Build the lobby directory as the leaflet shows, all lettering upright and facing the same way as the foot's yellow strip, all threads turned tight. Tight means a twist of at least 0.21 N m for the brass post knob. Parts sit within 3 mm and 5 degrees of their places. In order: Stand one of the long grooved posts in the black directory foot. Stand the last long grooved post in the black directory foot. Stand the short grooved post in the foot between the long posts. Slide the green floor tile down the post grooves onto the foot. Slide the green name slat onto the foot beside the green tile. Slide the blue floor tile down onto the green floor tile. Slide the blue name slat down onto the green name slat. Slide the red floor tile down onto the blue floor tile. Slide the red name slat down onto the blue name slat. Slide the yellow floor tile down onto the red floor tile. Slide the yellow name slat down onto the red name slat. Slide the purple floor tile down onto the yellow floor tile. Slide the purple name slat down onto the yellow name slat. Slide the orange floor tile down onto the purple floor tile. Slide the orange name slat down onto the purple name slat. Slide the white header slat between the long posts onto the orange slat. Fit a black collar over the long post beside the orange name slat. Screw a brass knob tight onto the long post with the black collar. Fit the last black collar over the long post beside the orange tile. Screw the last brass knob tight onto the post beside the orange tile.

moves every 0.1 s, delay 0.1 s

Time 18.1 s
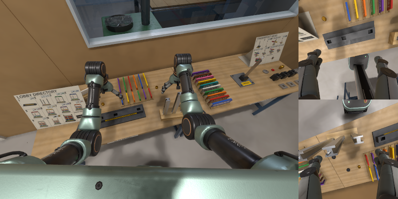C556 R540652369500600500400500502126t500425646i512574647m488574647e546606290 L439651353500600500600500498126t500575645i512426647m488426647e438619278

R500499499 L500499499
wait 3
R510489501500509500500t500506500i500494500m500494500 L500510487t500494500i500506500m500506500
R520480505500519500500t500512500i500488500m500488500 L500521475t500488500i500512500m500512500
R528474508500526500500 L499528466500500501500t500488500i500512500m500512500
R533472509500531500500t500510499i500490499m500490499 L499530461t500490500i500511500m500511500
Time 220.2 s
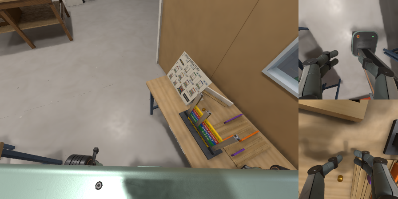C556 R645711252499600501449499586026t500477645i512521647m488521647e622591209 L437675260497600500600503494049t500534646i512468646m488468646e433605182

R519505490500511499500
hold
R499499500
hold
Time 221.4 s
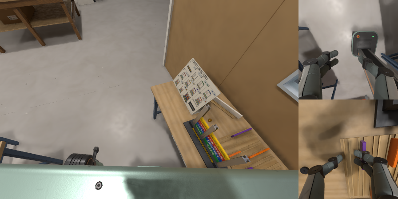C556 R657715246500600500470500596026t500477645i512521647m488521647e620594211 L437675260497600500600503494049t500534646i512468646m488468646e432605181

hold
hold
hold
hold
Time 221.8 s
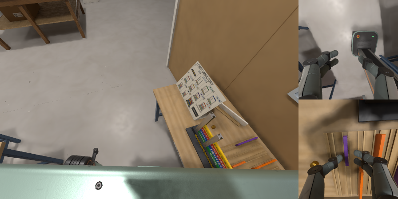C557 R657714244500600499470501596026t500477645i512521647m488521647e620593208 L436675258497600499600503494049t500534646i512468646m488468646e431604177

hold
hold
hold
hold
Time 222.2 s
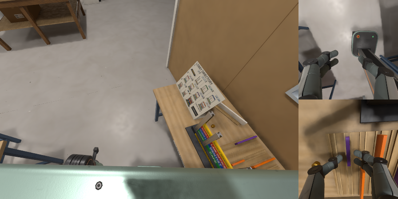C556 R657714246500600500470500596026t500477645i512521647m488521647e620594211 L437675260497600500600503494049t500534646i512468646m488468646e432605181

hold
hold
R501512499500501500500t500501500i500499500m500499500
R503525499t500506498i500495499m500495499
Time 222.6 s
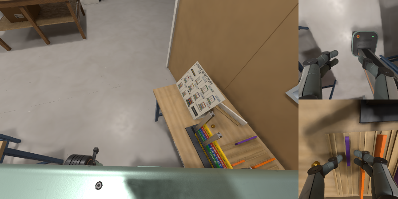C556 R657714246500600500470500596026t500477645i512521647m488521647e621594212 L437675260497600500600503494049t500534646i512468646m488468646e433605182

R500525500500501500500t500503500i500497500m500497500
R499519501t500507498i500495499m500495499
R499511500t500500501i500500501m500500501
Rt500499501
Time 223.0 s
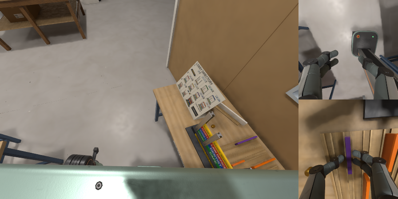C556 R658724245500600500472499596020t500481645i512518646m488518646e614605219 L437675260497600500600503494049t500534646i512468646m488468646e432605181

hold
Ri500501500m500501500
hold
hold
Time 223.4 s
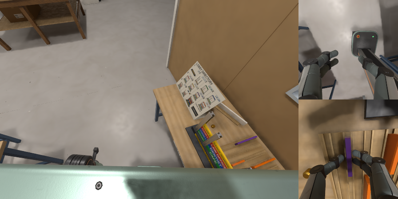C556 R658725246500600500472500596020t500481645i512518647m488518647e613606220 L437675260497600500600503494049t500534646i512468646m488468646e433605182

hold
R498499501t500504500i500495500m500495500
R497500501500499500500t500505500
Rt500505500i500494500m500495500
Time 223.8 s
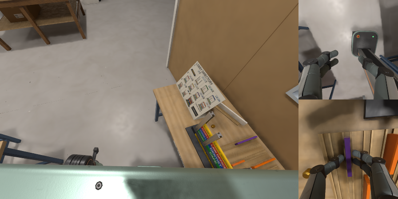C556 R657725246500600500472500596017t500482646i512517647m488517647e613606220 L437675260497600500600503494049t500534646i512468646m488468646e433605181

R499499500t500505500i500494500m500494500
Rt500505500i500494500m500495500
Rt500501500i500499500m500494500
Rt500509496i500493497m500493497
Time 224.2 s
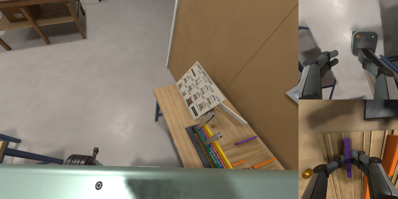C556 R657726246500600500471500596009t500486646i512512647m488513647e613606220 L437675260497600500600503494049t500534646i512468646m488468646e433605182

R500497500t500518490i500486493m500486493
R500487500t500526485i500480490m500481490
R499475501500499500500
R496464508500495500500t500524487
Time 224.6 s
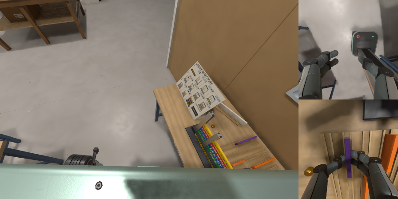C556 R657722246500600500471500596006t500488645i512511647m488511647e614604218 L437675260497600500600503494049t500534646i512468646m488468646e433605181

R490458518500489500500i500480491
R482461530500480500500
R477463541500473501500
R476465546500471501500
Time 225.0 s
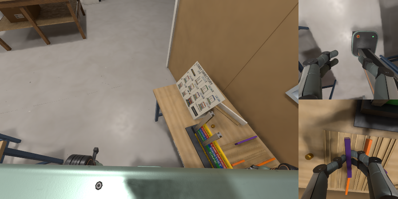C556 R652705256501600500450500587005t500488645i512511647m488511647e625587212 L437675260497600500600503494049t500534646i512468646m488468646e433605182

R477465547500470500500
R477465547500469500500
R477465545500470501500
R476464544500471500500
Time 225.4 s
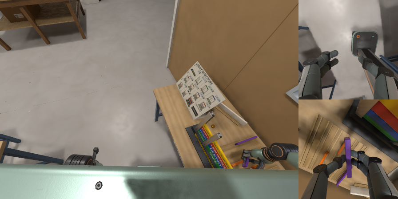C556 R642690276500600500416500555005t500488645i512511647m488511647e632576219 L437675260497600500600503494049t500534646i512468646m488468646e433605181

R474464543500471500500
R471462540500473500500
R468462535500477500500
R463460530500479500500
